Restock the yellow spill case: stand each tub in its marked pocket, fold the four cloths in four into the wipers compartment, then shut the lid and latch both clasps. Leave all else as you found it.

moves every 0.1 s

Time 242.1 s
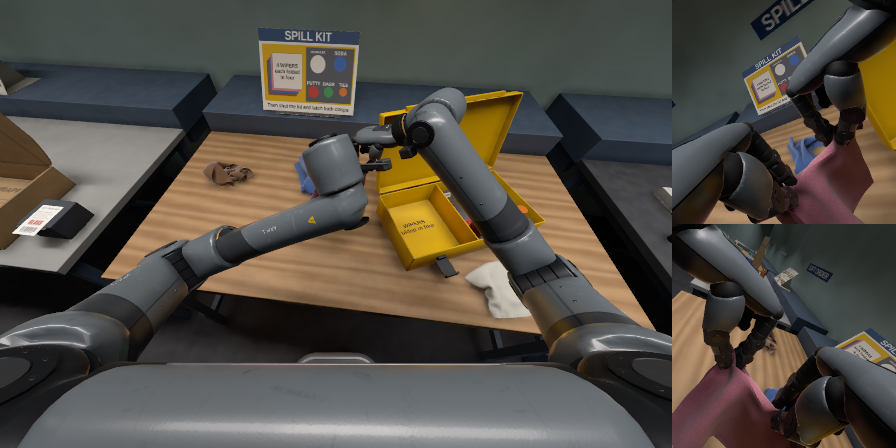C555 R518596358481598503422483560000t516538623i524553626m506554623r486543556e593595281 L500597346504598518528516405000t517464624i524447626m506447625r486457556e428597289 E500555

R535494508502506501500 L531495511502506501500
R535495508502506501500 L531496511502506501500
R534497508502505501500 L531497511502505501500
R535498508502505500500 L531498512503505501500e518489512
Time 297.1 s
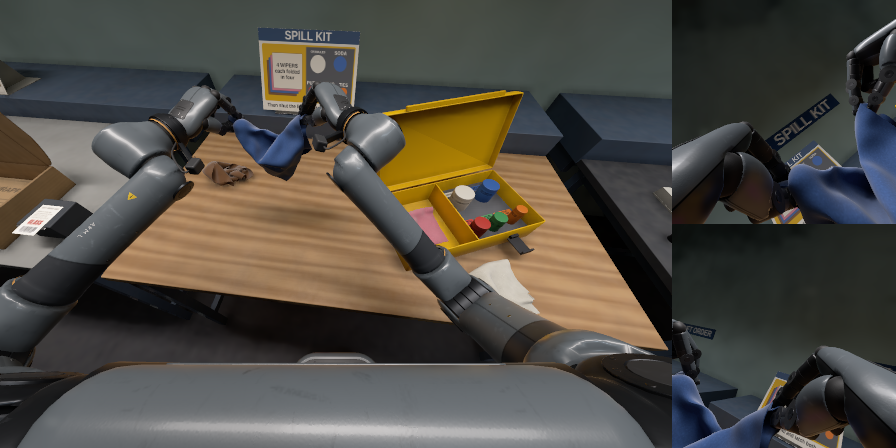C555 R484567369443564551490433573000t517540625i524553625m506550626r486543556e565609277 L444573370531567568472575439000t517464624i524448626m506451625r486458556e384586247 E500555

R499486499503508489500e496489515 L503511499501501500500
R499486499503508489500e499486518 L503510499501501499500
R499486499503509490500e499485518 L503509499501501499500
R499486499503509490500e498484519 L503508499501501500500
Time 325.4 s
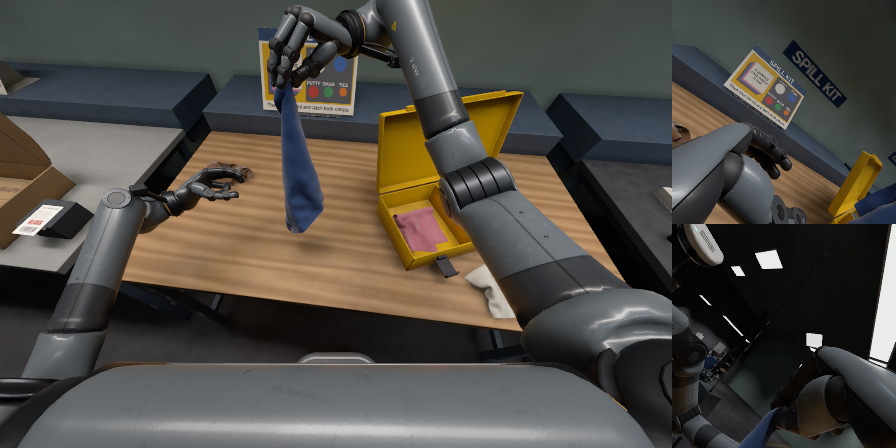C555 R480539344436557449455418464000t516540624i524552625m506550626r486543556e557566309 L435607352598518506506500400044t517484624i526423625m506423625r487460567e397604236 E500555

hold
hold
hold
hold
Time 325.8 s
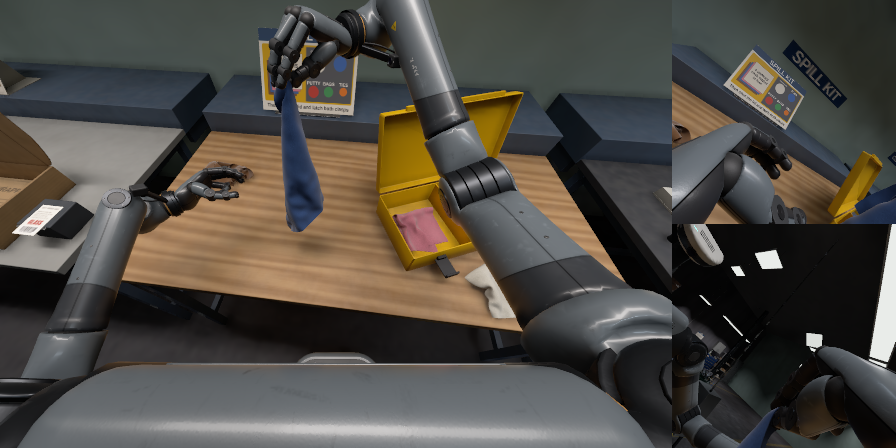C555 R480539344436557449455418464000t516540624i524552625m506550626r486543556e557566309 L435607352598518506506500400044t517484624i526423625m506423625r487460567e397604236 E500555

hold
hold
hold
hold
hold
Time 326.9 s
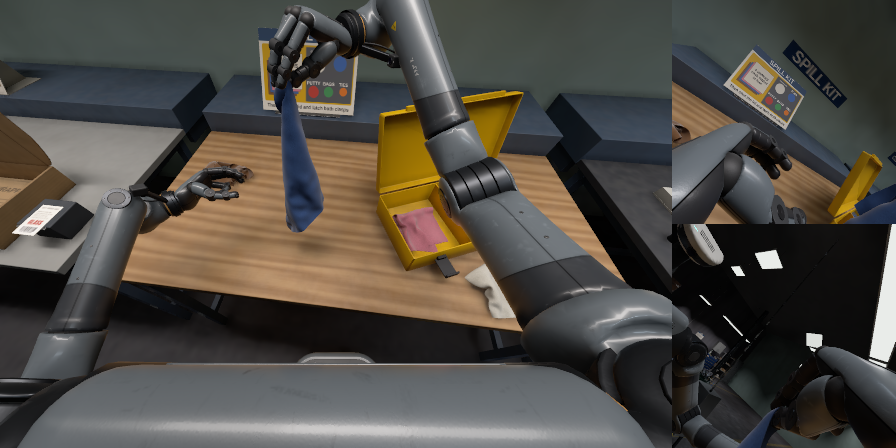C555 R480539344436557449455418464000t516540624i524552625m506550626r486543556e557566309 L435607352598518506506500400044t517484624i526423625m506423625r487460567e397604236 E500555

hold
hold
hold
hold
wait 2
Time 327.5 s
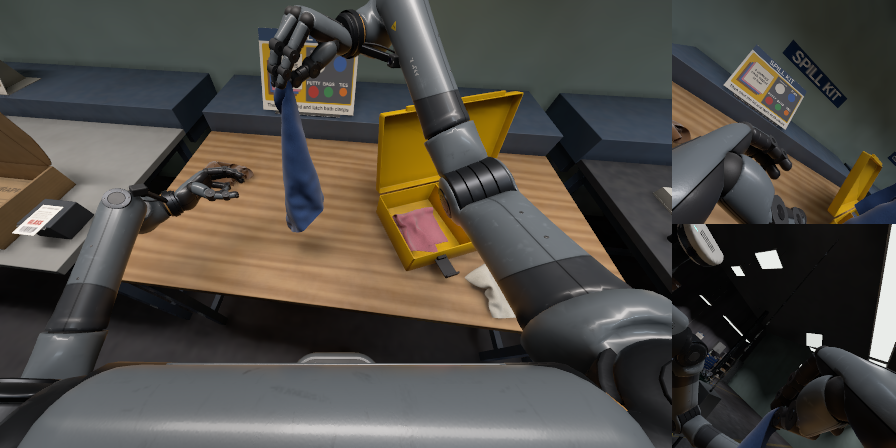C555 R480539344436557449455418464000t516540624i524552625m506550626r486543556e557566309 L435607352598518506506500400044t517484624i526423625m506423625r487460567e397604236 E500555

hold
L503499502500502500500
L506499504500504500500
L509498508500507500500
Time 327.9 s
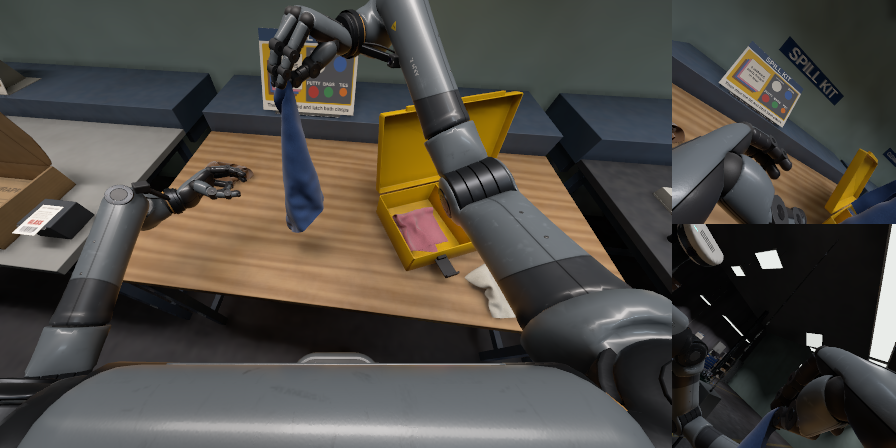C555 R480539344436557449455418464000t516540624i524552625m506550626r486543556e557566309 L437607354598518502502500400044t517484624i526423625m506423625r487460567e397604238 E500555

L511498510500509499500
L513497512500510499500
L515498513500511499500
L515497514500512500500
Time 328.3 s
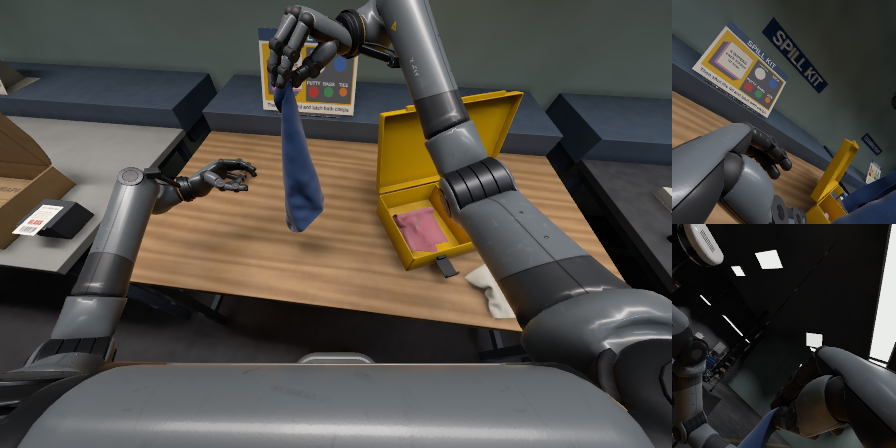C555 R480539344436558449455418464000t516540624i524552625m506550626r486543556e557566309 L442606358598516488488500401044t517484624i526423625m506423625r487460567e399603250 E500555

L515497514500512500500
L515497514499511499500
L516497514499511499500
L516497513500512500500
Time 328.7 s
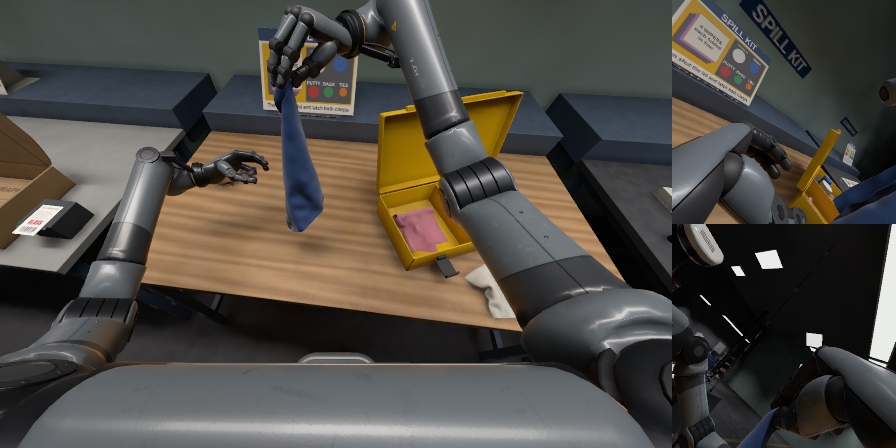C555 R480539344436558449455418464000t516540624i524552625m506550626r486543556e557566309 L449604364594515469469500405044t517484624i526423625m506423625r487460567e403600265 E500555

L516497513501512500500
L515497512500510500500
L513497511500509500500
L509498508500507500500
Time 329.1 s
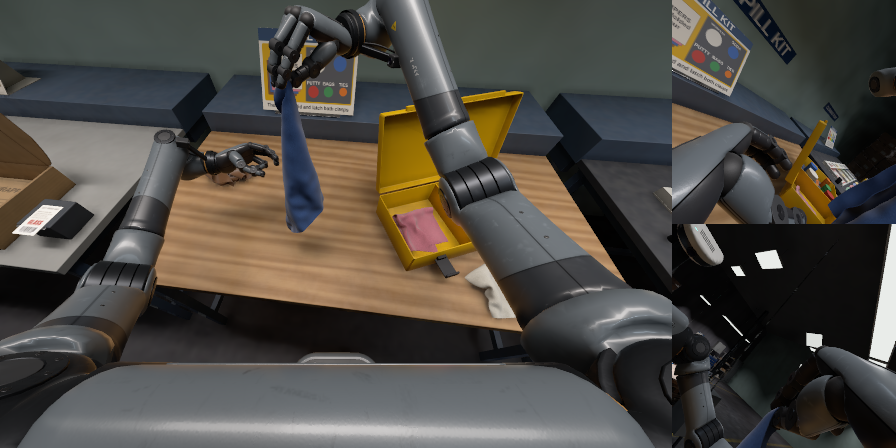C555 R480539344436557449455418464000t516540624i524552625m506550626r486543556e557566309 L455603368588514455455500411044t517484624i526423625m506423625r487460567e408595278 E500555

L506499505500505500500
L503499502
L501499500
hold
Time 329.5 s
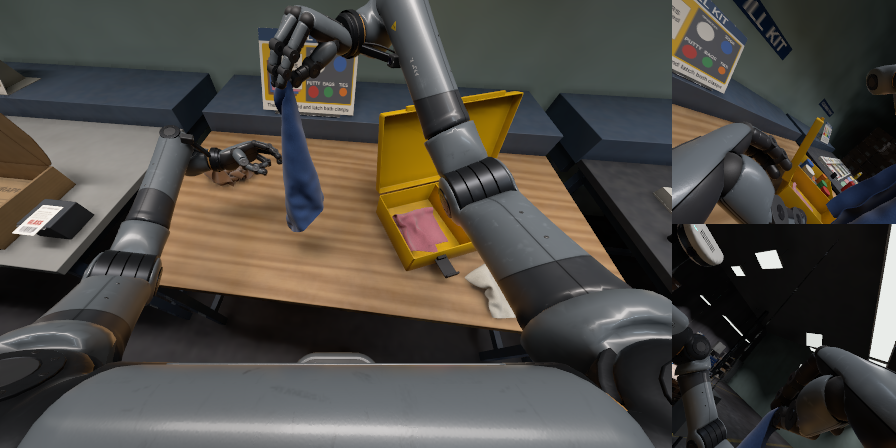C555 R480539344436557449455418464000t516540624i524552625m506550626r486543556e557566309 L456603369587514452452500412044t517484624i526423625m506423625r487460567e410593282 E500555

hold
hold
hold
hold
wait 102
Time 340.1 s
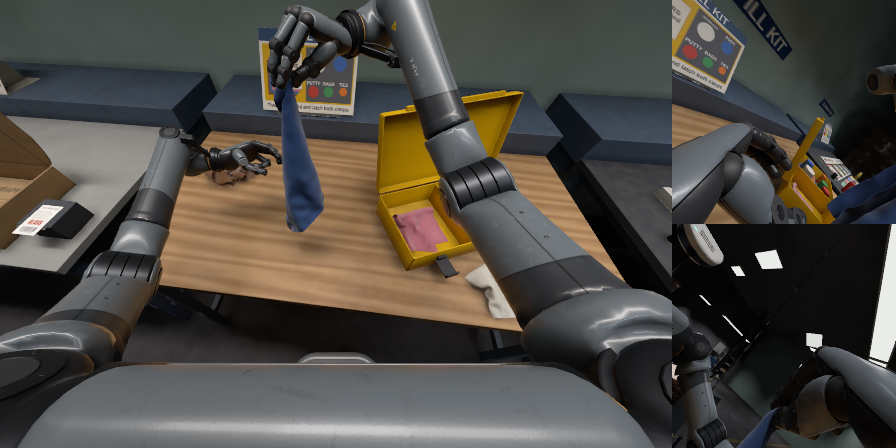C555 R480539344436557449455418464000t516540624i524552625m506550626r486543556e557566309 L456603369587514453452500412044t517484624i526423625m506423625r487460567e410593282 E500555

L503499499500502500500t500495500i500505500m500504500
L505499499501504501500t500494500i499507500m500509500
L509498499502506502500t500494500i499507500m500505500
L512498498503507503500t500496500i499506500m500505500
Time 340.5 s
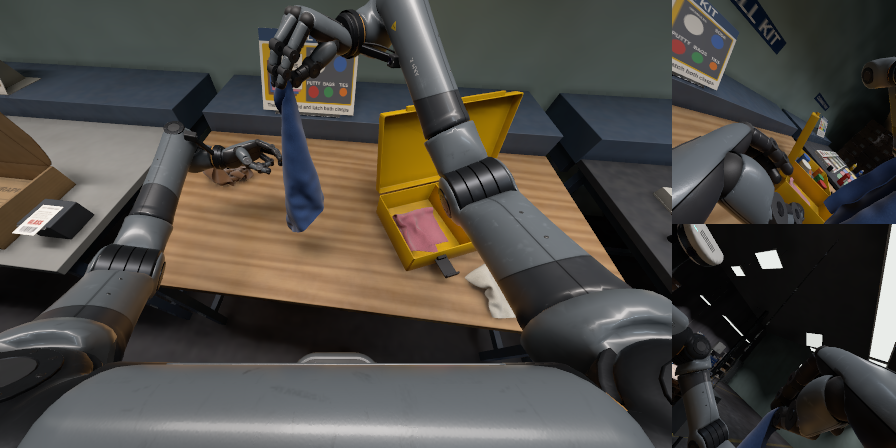C555 R480539344436557449455418464000t516540624i524552625m506550626r486543556e557566309 L459603369583517447446501416031t517478624i526431625m506429625r487460567e412592285 E500555

L514497497503508504500t500496500m500504500
L515496496503509504500t500496500
L515496496504510504500t500498499i500502499m500502499
L515497496504510504500t500498500i500500499m500501500
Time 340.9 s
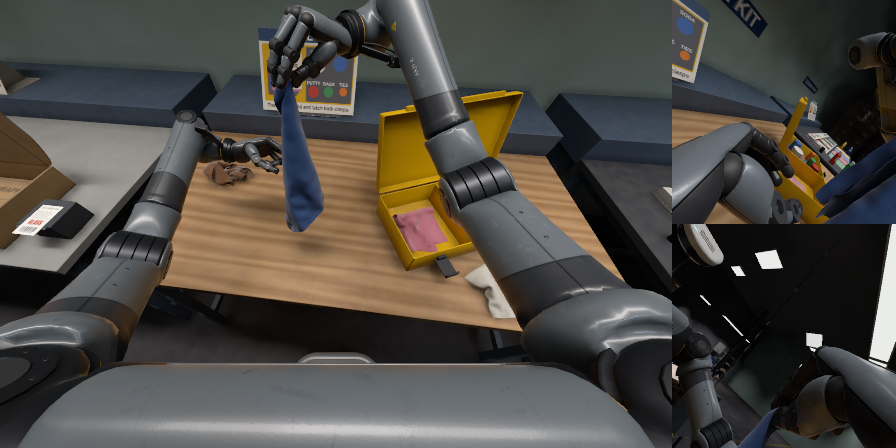C555 R480539344436557449455418464000t516540624i524552625m506550626r486543556e557566309 L465602367574525437435501424023t517474623i525435625m506434624r487460567e415589289 E500555

L516496497503510504500
L516496497503510503500i500499500
L515497497503510503500
L515497496503510504500
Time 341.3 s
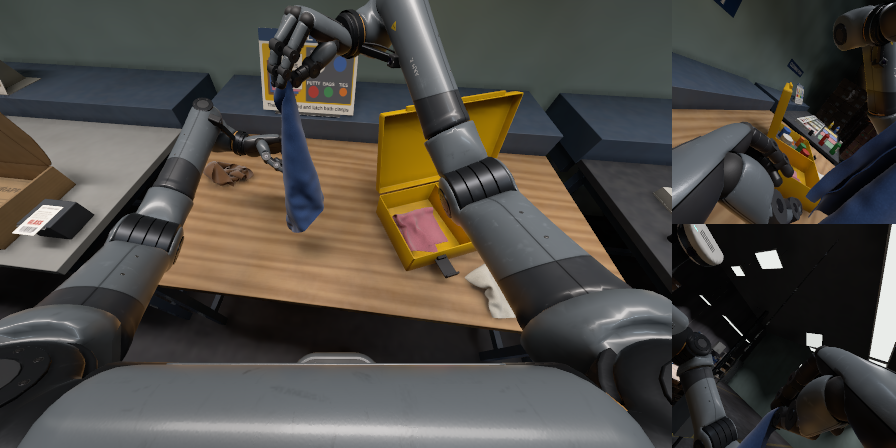C555 R480539344436557449455418464000t516540624i524552625m506550626r486543556e557566309 L470601365564530429426501433023t517473624i525434624m506434625r487460567e420584295 E500555

L515497495504510504500
L516498495504509503500
L514499494502508502500
L512499494502507502500
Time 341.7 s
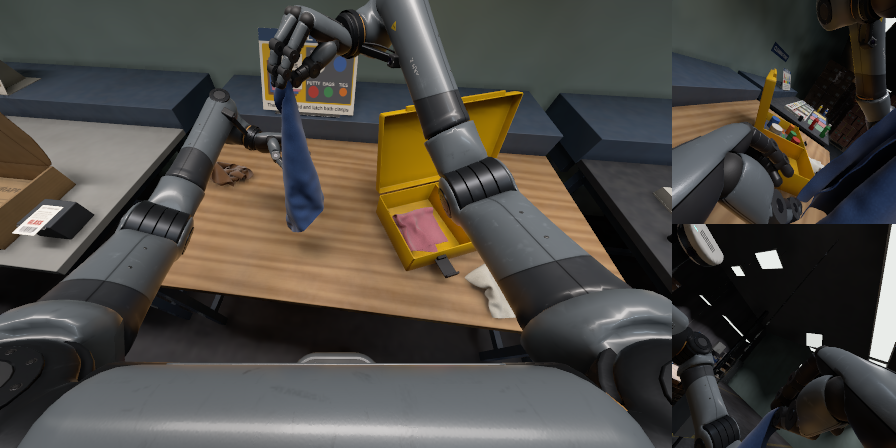C555 R480539344436557449455418464000t516540624i524552625m506550626r486543556e557566309 L477600362551536422416500445023t517473624i525434624m506434625r487460567e425581299 E500555

L510500494502506501500
L509501494501505501500
L508501495501504501500
L507500496501504501500
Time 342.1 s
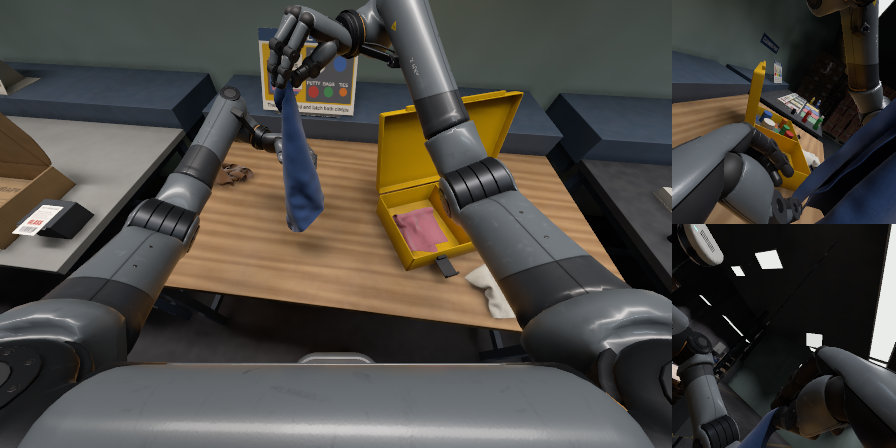C555 R480539344436557449455418464000t516540624i524552625m506550626r486543556e557566309 L480601360545539419413500451023t517473624i525434624m506434625r487460567e427581300 E500555

hold
hold
hold
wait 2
L504501498
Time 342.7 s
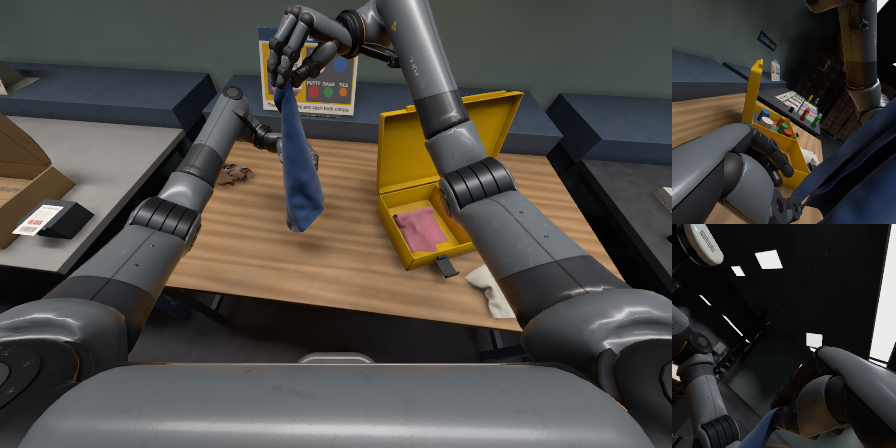C555 R480539344436557449455418464000t516540624i524552625m506550626r486543556e557566309 L481601360544539419412500453023t517473624i525434624m506434625r487460567e428580300 E500555

L507501497
L508502494
L506502493
L505503491e493507494
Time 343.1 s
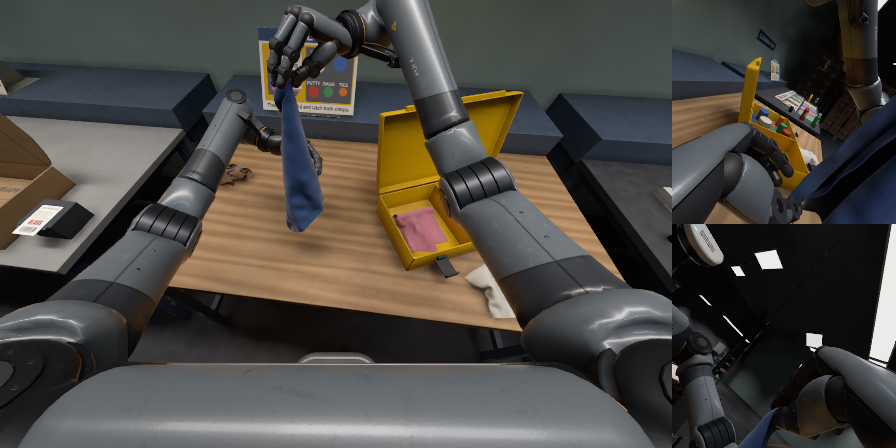C555 R480539344436557449455418464000t516540624i524552625m506550626r486543556e557566309 L484602358544539419412500453023t517473624i525434624m506434625r487460567e427583299 E500555

L504502492
L502502495
hold
hold
hold
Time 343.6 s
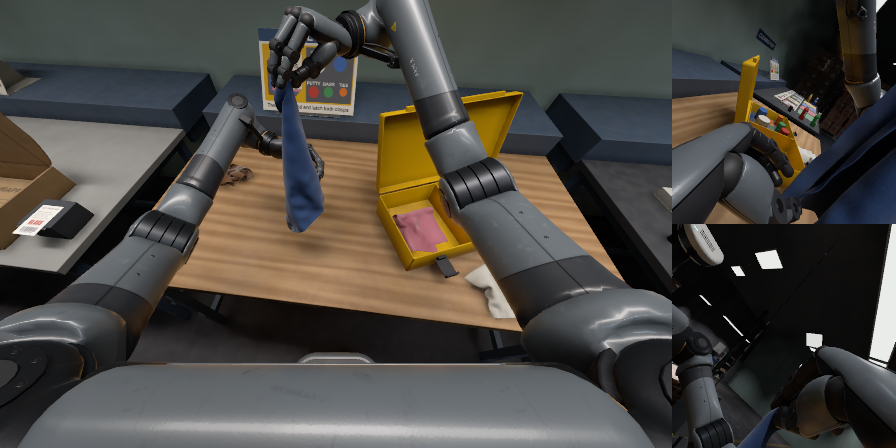C555 R480540344436557449455418464000t516540624i524552625m506550626r486543556e557567309 L485602356544539419412500453023t517473624i525434624m506434625r487460567e426585297 E500555

Lt500495500i500504500m500505500
hold
Lt500495500i500504500m500506500
Lt500495500i500504500m500506500
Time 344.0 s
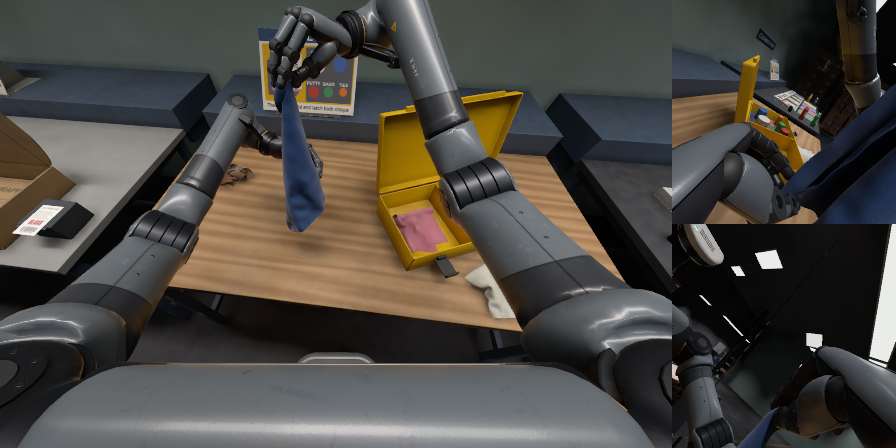C555 R480540344436557449455418464000t516540624i524552625m506550626r486543556e557567309 L485602356544539419412500452012t517468624i525438624m506440625r487460567e426585297 E500555

Li500504500m500506500
Lt499495500i500504500m500506500
Lt499495500i500504500m500506500
Lt500495500i500505500m500506500
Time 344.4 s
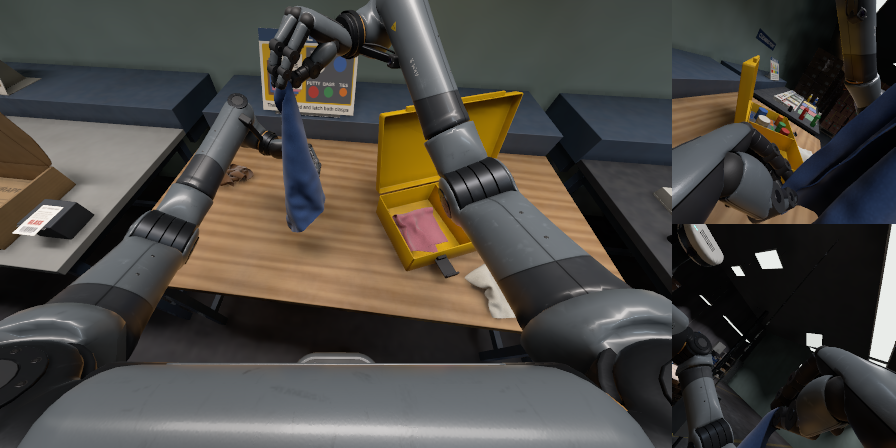C555 R480540344436557449455418464000t516540624i524552625m506550626r486543556e557567309 L485602356544539419412500452002t517463624i524442625m506447625r487460567e426585297 E500555

Lt500495500i500505500m500506500
Lt500494500i500505500m500505499
Lt500493500i500505500
Lt500496499i499506499
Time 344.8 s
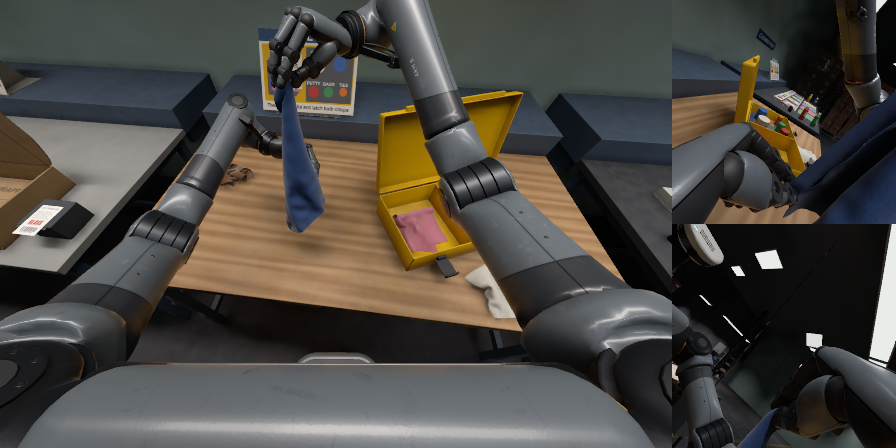C555 R480540344436557449455418464000t516540624i524552625m506550626r486543556e557567309 L485602356544539419412500453000t516461625i524446626m506450626r487460567e426585297 E500555

Lt501491497i500505498m500505497
Lt501484495i499507497m500507496r500500498
Lt502478493i499509496m500509495r500500497
Lt503478492i499511496m500510495r500500497
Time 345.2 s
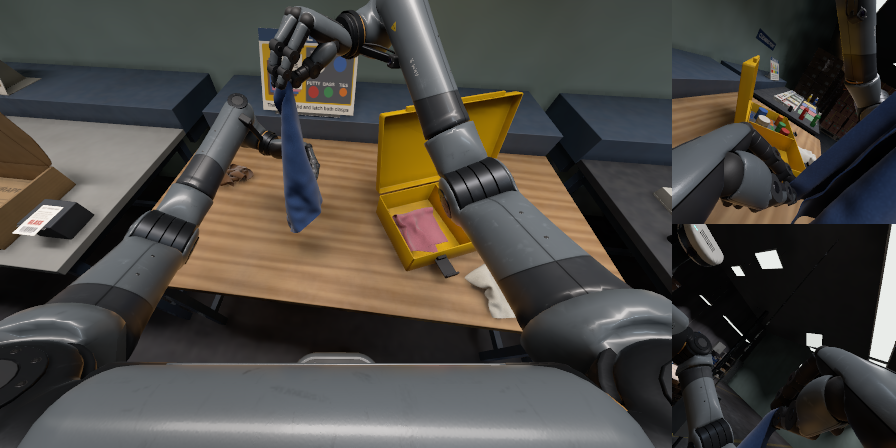C555 R480540344436557449455418464000t516540624i524552625m506550626r486543556e557567309 L485602356544539419412500452000t516459625i524446625m506451625r487460565e426585297 E500555

Lr500500497
Lr500500497
Lr500500497
Lr500500497
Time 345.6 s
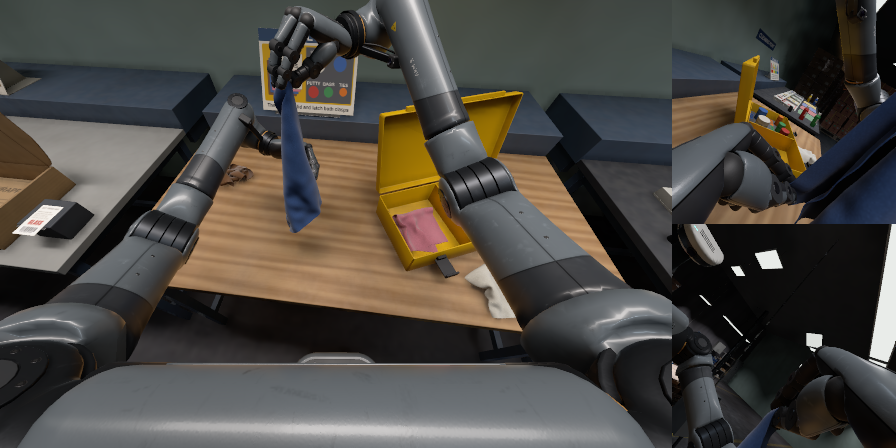C555 R480540344436557449455418464000t516540624i524552625m506550626r486543556e557567309 L485602356544539419412500452000t516459625i524447625m506451625r487460561e426585297 E500555

Lr500500497
hold
Lr500499498
hold
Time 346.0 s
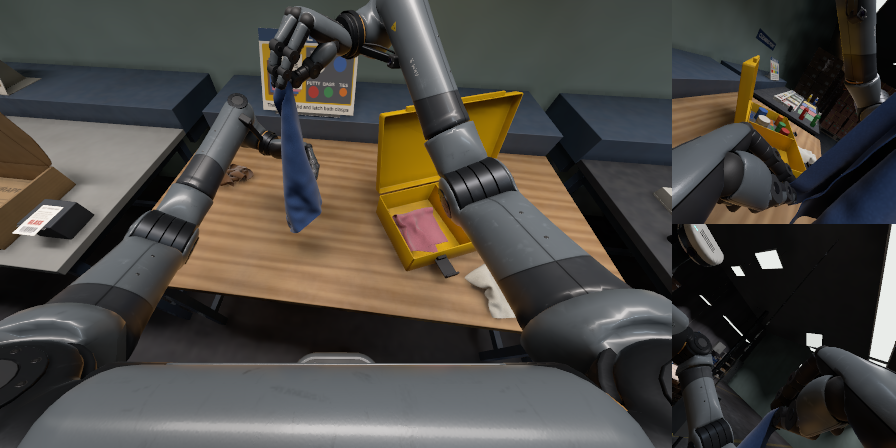C555 R480540344436557449455418464000t516540624i524552625m506550626r486543556e557567309 L485602356544539419412500453000t516459625i524447625m506451625r487459558e426585297 E500555

Lr500499499
Lr500499499
Lr500499499
Lr500499499
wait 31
R501500499500501500500 L499499501501499500500t503478492
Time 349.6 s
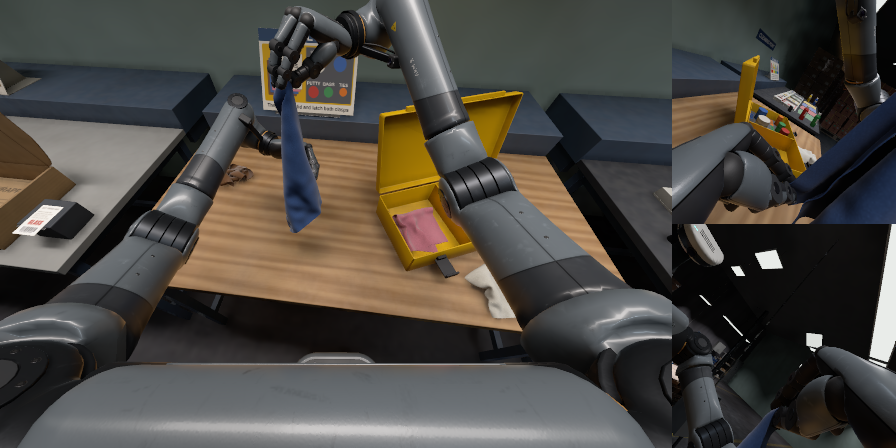C555 R480540344436557449455418464000t516540624i524552625m506550626r486543556e557567309 L485602356544539419412500452000t516459625i524447625m506451625r486457556e426585297 E500555

R501501499500502499500 L497498502503498501500
R502501500501502499500 L495497504505496502500
R503501499502503499500 L494496506506494502500
R503502499502504499500 L492495507507492502500
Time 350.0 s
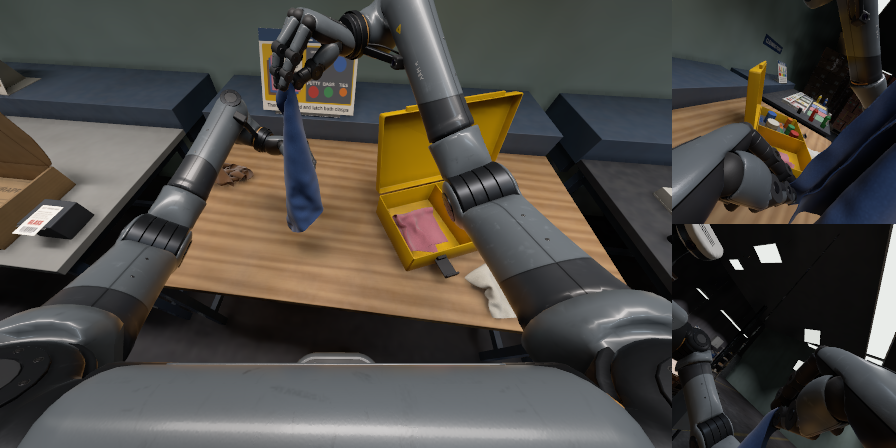C555 R481540344435559453452419465000t516540624i524552625m506550626r486543556e559568308 L483601358548546425416501446000t516459625i524447625m506452625r486457556e423586295 E500555

R503503499502504499500 L491494508508492503500
R504504500502505499500 L491494507509492503500
R505504500502506499500 L490494507509491503500m500509495
R505505500502507498500e516507496 L490494507509491502500
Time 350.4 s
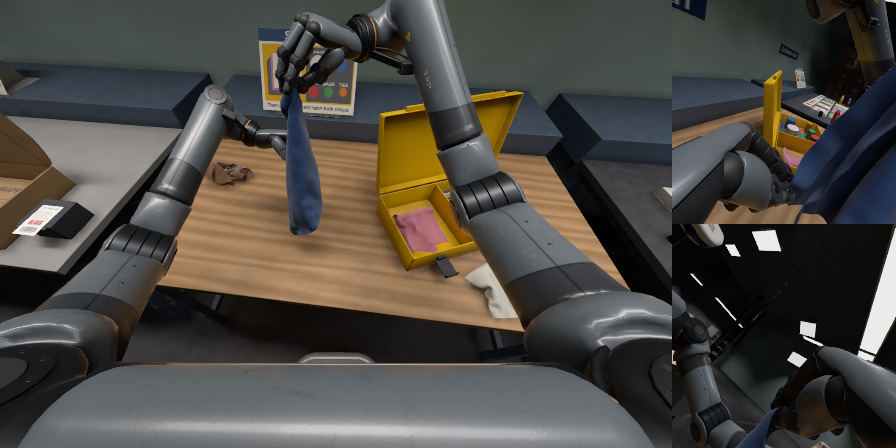C555 R483542345432562460448421467000t516540624i524552625m506549626r486543556e563572307 L479599362554558439423505436000t516459625i524447625m506452625r486457556e417587291 E500555

R505505499502508498500 L490493507509491502500
R506505500502507499500 L490494506509491503500
R506505500502507499500 L490493506509491503500
R505506500501508499500 L490493505509492502500
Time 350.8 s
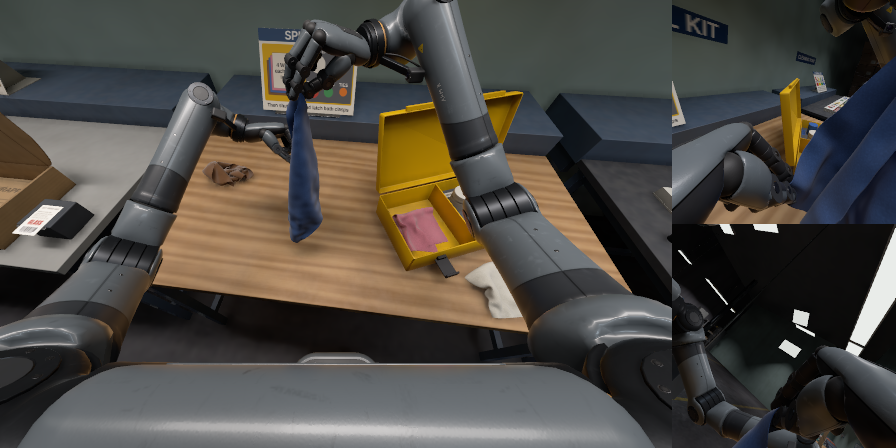C555 R485544345430564470443424470000t516540624i524552625m506549626r486543556e570575304 L474596366559567455432512428000t516459625i524447625m506452625r486457556e411589287 E500555

R505506500501508499500 L490493504510492502500
R505506501501507500500 L490492504510492502500
R505506501501507500500 L489492504509492502500
R506506501501507499500 L489492504509492502500
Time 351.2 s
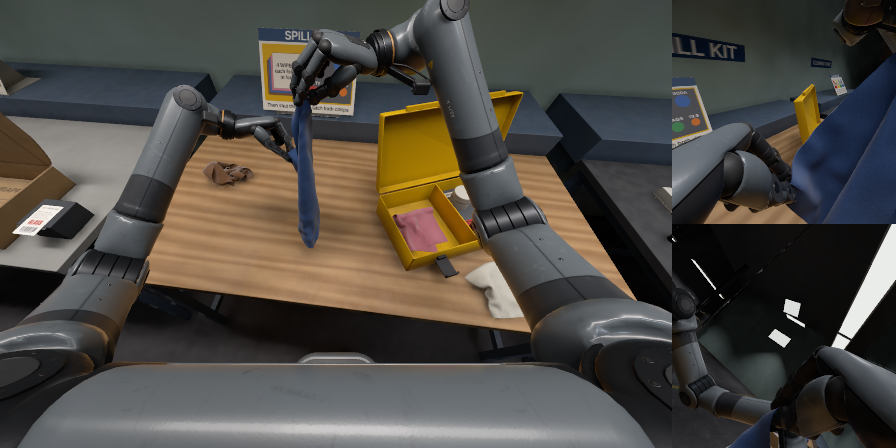C555 R487547346427565477440424475000t516540624i524552625m506549626r486543556e575580301 L470594368561574470439519423000t516459625i524447625m506453624r486457556e406590281 E500555

R506506500501507499500 L489491503510492502500
R506507500501508500500 L489491502510492502500
R506507501500508500500 L489491502510492502500
R505507502500508500500 L489490501510492502500
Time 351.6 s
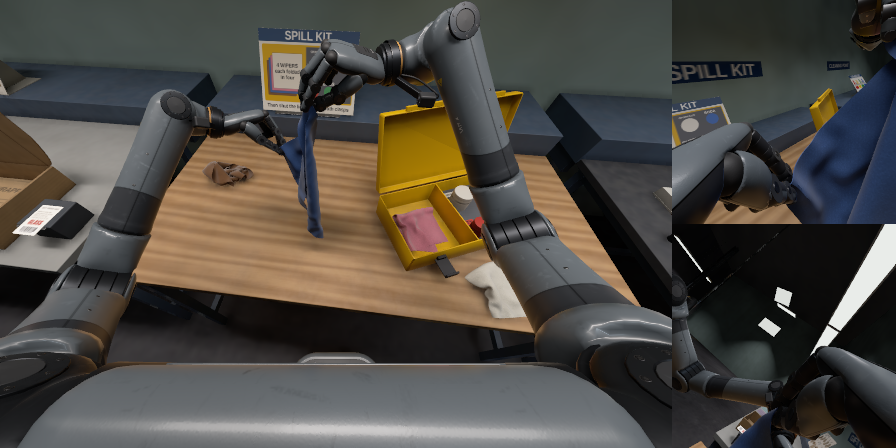C555 R490550347426566488436425483000t516540624i524553625m506549626r486543556e580583297 L465589370561579492449531420000t516459625i524447625m506453624r486457556e402592276 E500555

R505507503500508500500 L488490501510492502500
R506508502500507500500 L488490501510493502500
R506508502500507500500 L488489500511493502500
R506509502499508500500 L488489499511493503500
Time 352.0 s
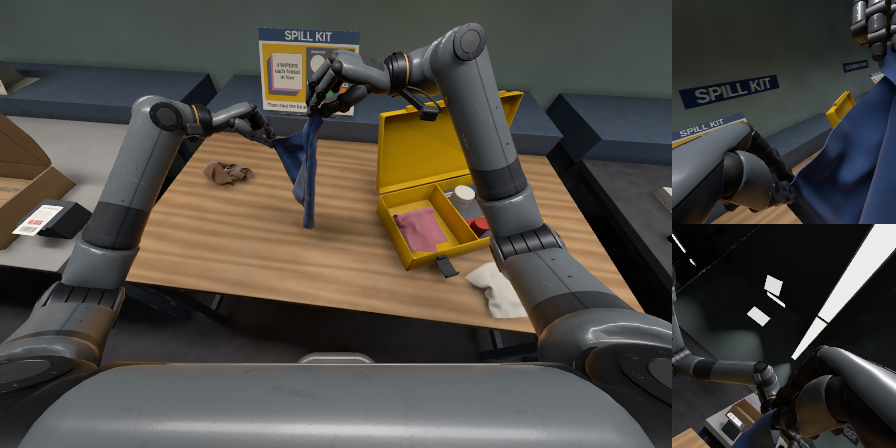C555 R492553348425566495435425489000t516540624i524553625m506549626r486543556e584587293 L460585371558581508456540420000t516459625i524447625m506453624r486457556e399594270 E500555

R506508502499508500500 L487489498511493503500
R506508502500508500500 L487488498511494502500
R506509503499508500500e511505489 L487488497511494502500
R506509503499507501500e511505489 L487487497511494503500
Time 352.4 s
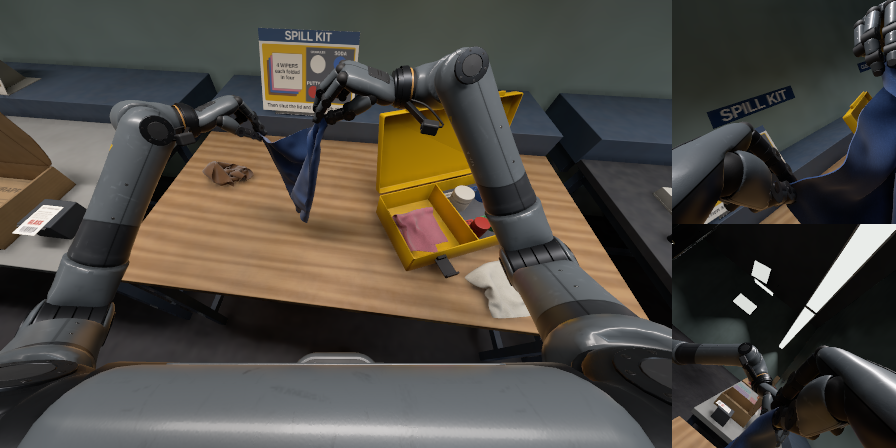C555 R495558350425566504434425499000t516540624i524553625m506549626r486543556e589590288 L454580370553580530462553424000t516459625i524447625m506454624r486457556e397596263 E500555

R506509503499507501500 L487486496511495504500e493500486
R506510503499507501500 L486486495511495504500
R506509503499507501500 L486486495511495504500
R505508503499506500500 L486486494511496504500
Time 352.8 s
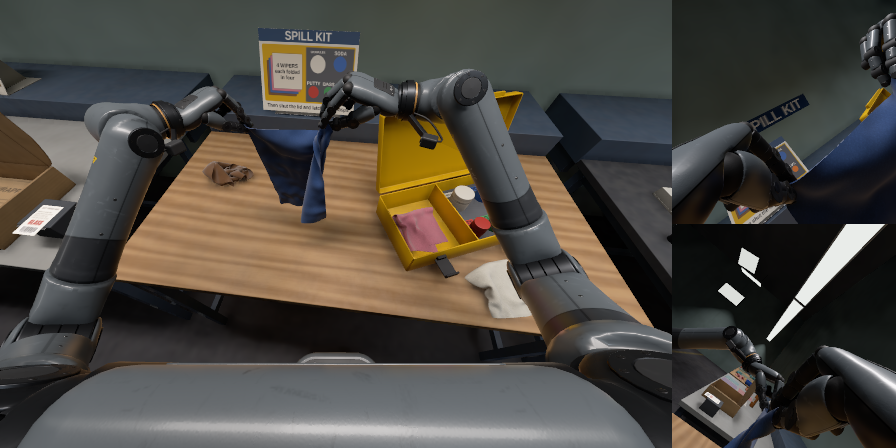C555 R497562351424565511436424507000t516540624i524553625m506549626r486543556e592593283 L447573369545576546464563431000t516459625i524447625m506454624r486457556e394596257 E500555

R505507503499505500500 L486485493511496504500
R504506502499504500500 L487487494509497504500
R503505502499504500500 L489489495508498504500
R502503502500503500500 L493492497506498503500
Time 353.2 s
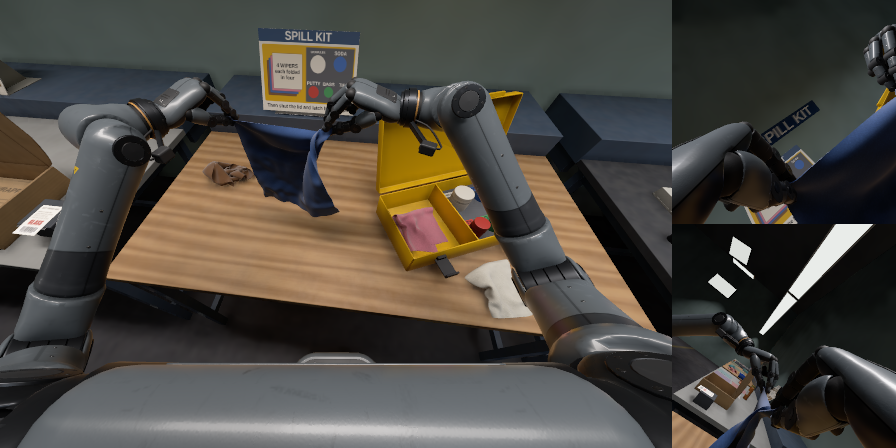C555 R499564353425565514436424512000t516540624i524553625m506549626r486543556e594594281 L442568367539572557463569438000t516459625i524447625m506454624r486457556e393597252 E500555

R502502501 L495495498504498501500
R501501500500501501500
R501500500
hold
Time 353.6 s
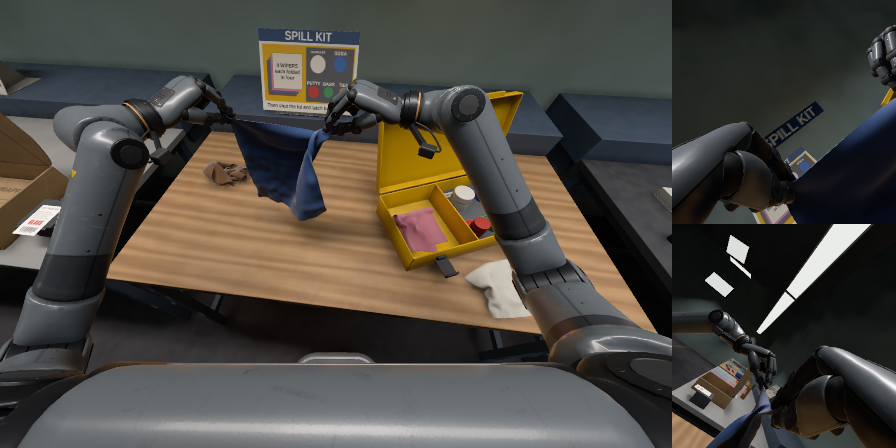C555 R499564353425564516437423513000t516540624i524553625m506549626r486543556e594595280 L441567367537570560463571440000t516459625i524447625m506454624r486457556e393598251 E500555

L500500500500500501500
hold
hold
hold
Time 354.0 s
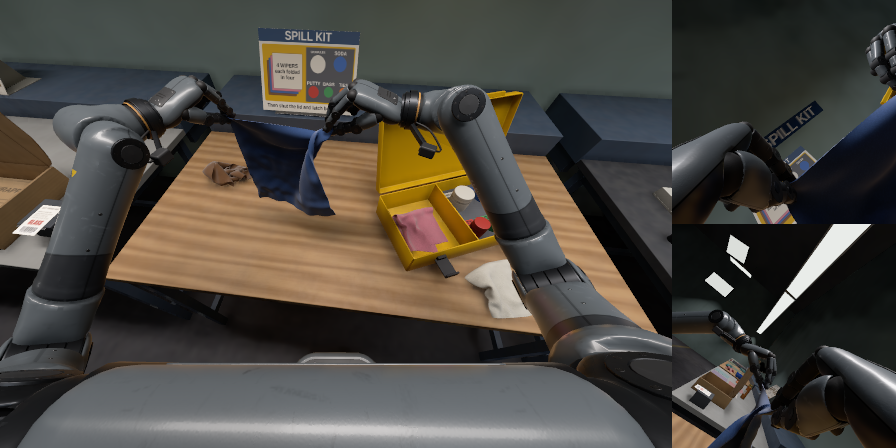C555 R499564353425564516437423513000t516540624i524553625m506549626r486543556e594595280 L441567367537571560463571440000t516459625i524447625m506454624r486457556e393597251 E500555

hold
hold
hold
hold
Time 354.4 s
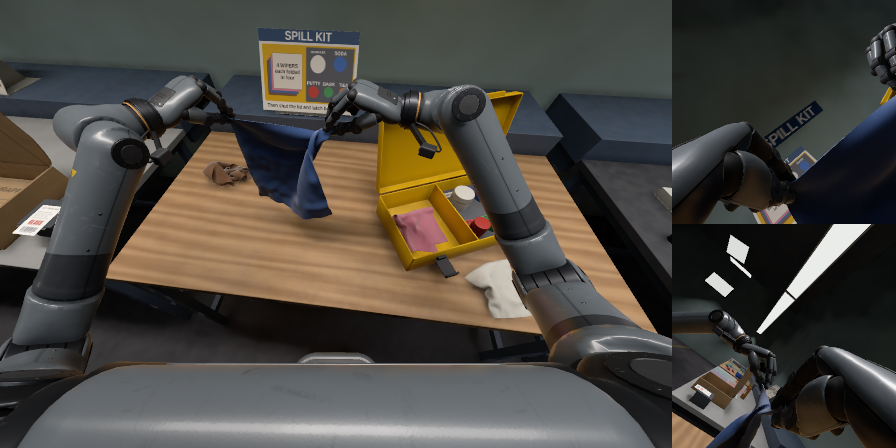C555 R499564353425564516437423513000t516540624i524553625m506549626r486543556e594595280 L441567367537571560463571440000t516459625i524447625m506454624r486457556e393597251 E500555

hold
hold
hold
hold
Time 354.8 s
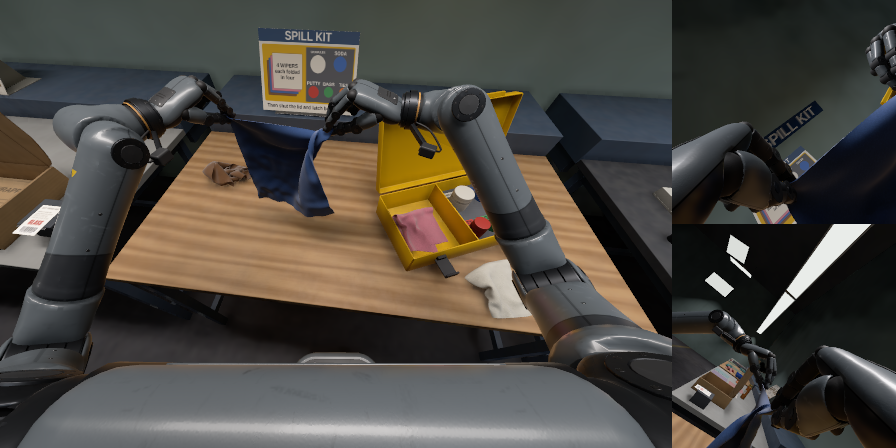C555 R499564353425564516437423513000t516540624i524553625m506549626r486543556e594595280 L441567367537571560463571440000t516459625i524447625m506454624r486457556e393597251 E500555

hold
hold
hold
hold
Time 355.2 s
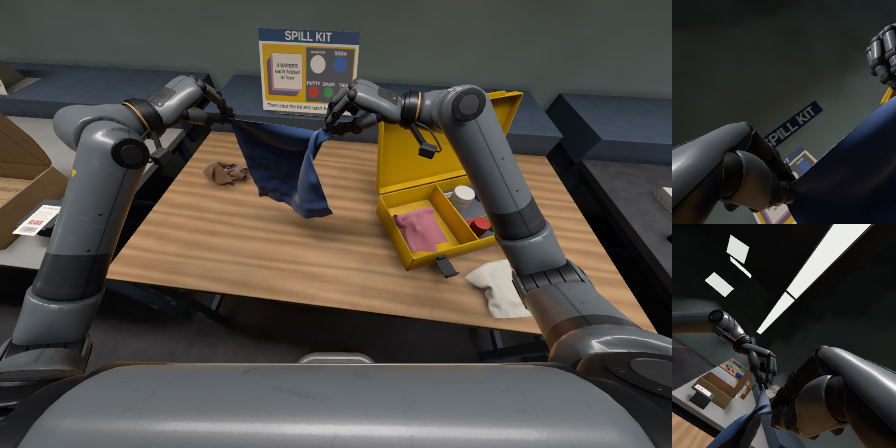C555 R499564353425564516437423513000t516540624i524553625m506549626r486543556e594595280 L441567367537571560463571440000t516459625i524447625m506454624r486457556e393597251 E500555

hold
hold
hold
hold
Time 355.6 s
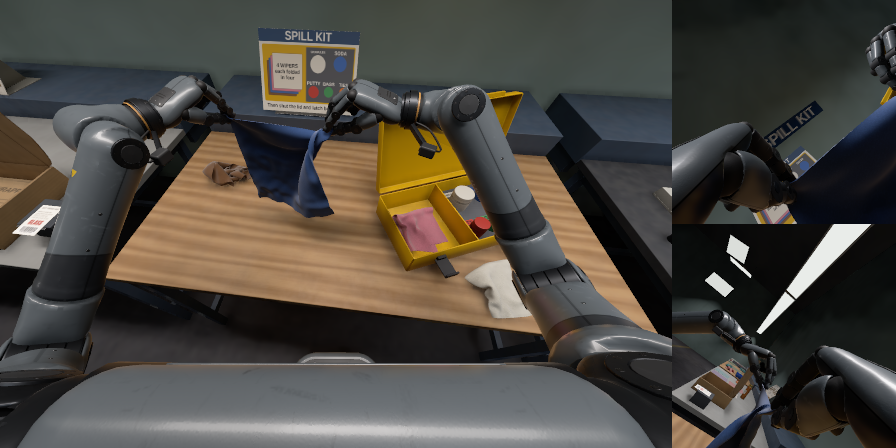C555 R499564353425564516437423513000t516540624i524553625m506549626r486543556e594595280 L441567367537571560463571440000t516459625i524447625m506454624r486457556e393597251 E500555

hold
hold
hold
hold
hold
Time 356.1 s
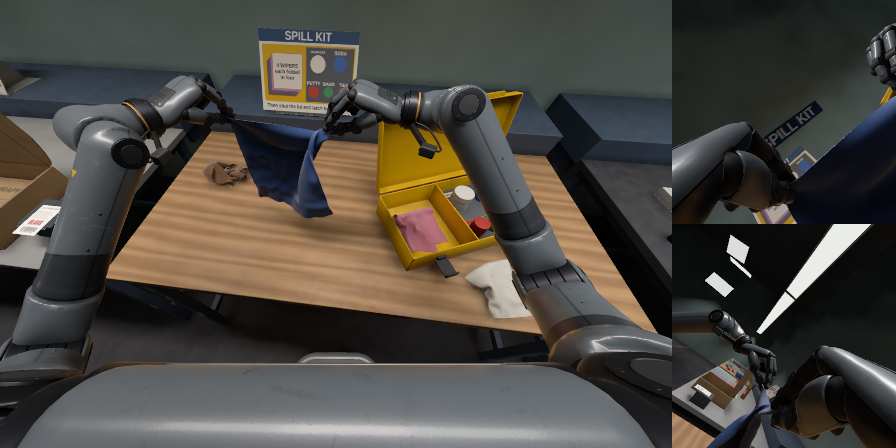C555 R499564353425564516437423513000t516540624i524553625m506549626r486543556e594595280 L441567367537571560463571440000t516459625i524447625m506454624r486457556e393597251 E500555

hold
hold
hold
R499505500500500501500 L501498499
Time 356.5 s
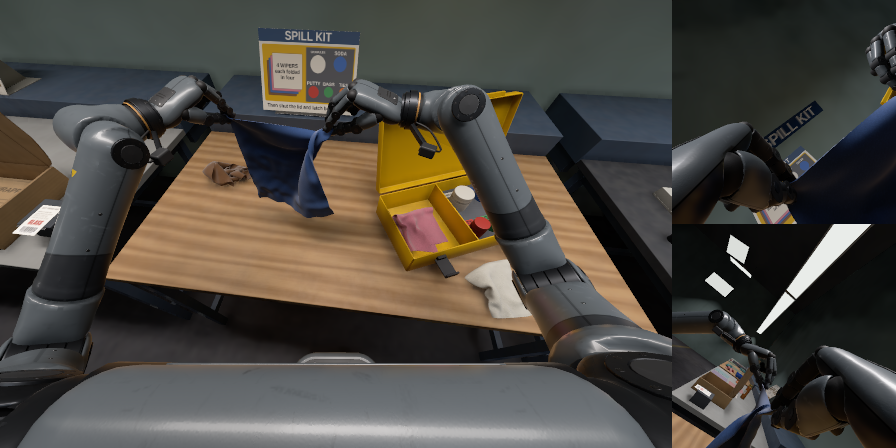C555 R499565353425564516437423513000t516540624i524553625m506549626r486543556e594595280 L441567367537571560463571440000t516459625i524447625m506454624r486457556e393597251 E500555

R498510501500500502500 L502497500499498500500
R498517501501500504500 L503496500499497500500
R497523502501500505500 L504495500499496500500
R496528503501500507500 L505493500498494501500
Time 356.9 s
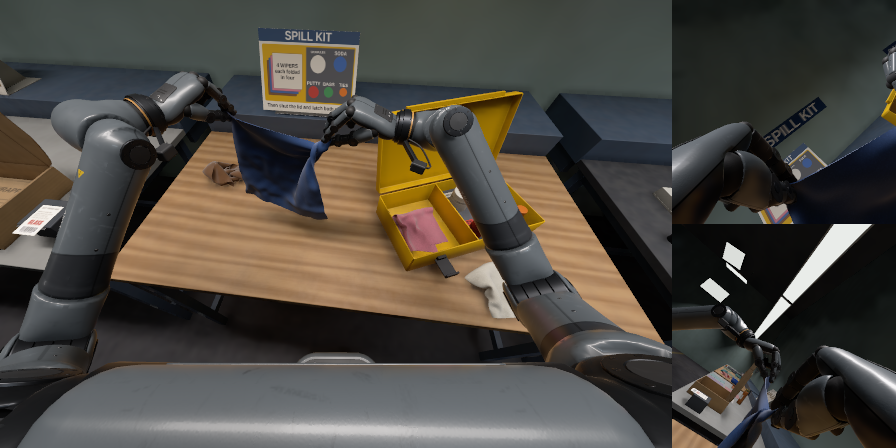C555 R498573354421559516442419512000t516540624i524553625m506549626r486543556e591600276 L442565367534572561466569437000t516459625i524447625m506454624r486457556e394598252 E500555

R494530503500501508500 L506491501498493501500
R493530504498502508500 L506491501498493500500
R492527504496503508500 L506490501498492500500
R491521503494505507500 L507490501499492501500
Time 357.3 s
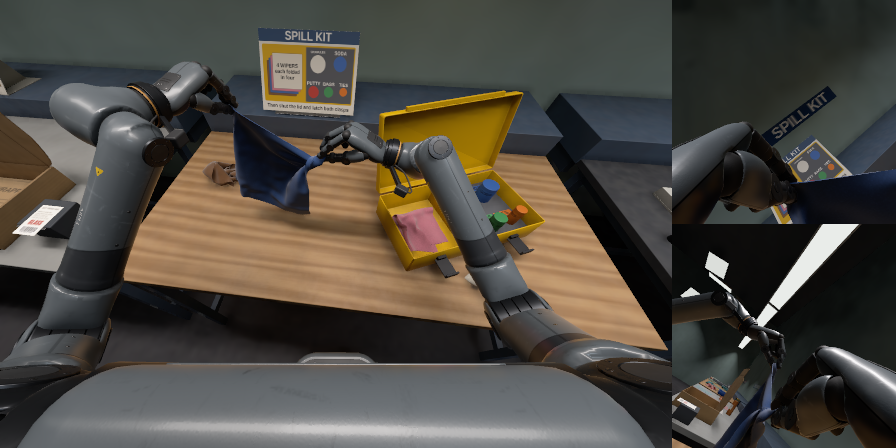C555 R495583355415550517452414516000t517540624i524553625m506549626r486543556e585608270 L444562367527574561472567432000t517459625i524447625m506454624r486457556e396598257 E500555

R491515503492505506500 L507490500499492501500
R491510502492505505500 L507490500498492501500
R491508502492506505500 L507490500498492500500
R491507502492506505500 L507490501498492500500
